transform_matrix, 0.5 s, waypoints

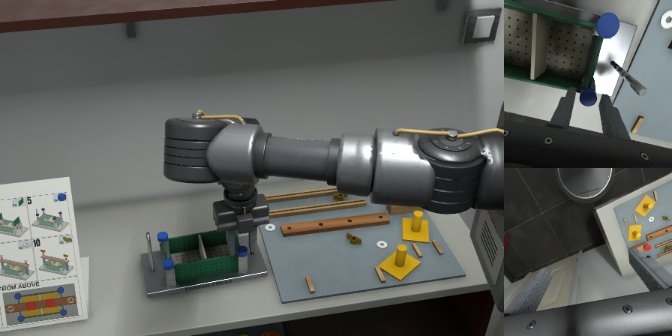R 381 -62 451, 0 0 -100, 0 100 0, 110. L 344 571 86, 0 0 -100, 26 -97 0, 34. Base. Camera -712 527 1066, 81 2 -59, 1 -100 -1
right matrix: -1.000 0.000 0.000 0.381 0.000 1.000 0.001 -0.062 0.000 0.001 -1.000 0.451; gripper: 0.110
left matrix: 0.967 0.256 0.003 0.344 0.256 -0.967 0.000 0.571 0.003 0.001 -1.000 0.086; gripper: 0.034
base: 0.000 0.000 0.000

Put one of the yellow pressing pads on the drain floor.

right matrix: -1.000 0.000 -0.001 0.381 0.000 1.000 0.001 -0.062 0.001 0.001 -1.000 0.450
left matrix: 0.968 0.252 0.003 0.346 0.252 -0.968 -0.001 0.551 0.003 0.002 -1.000 0.103
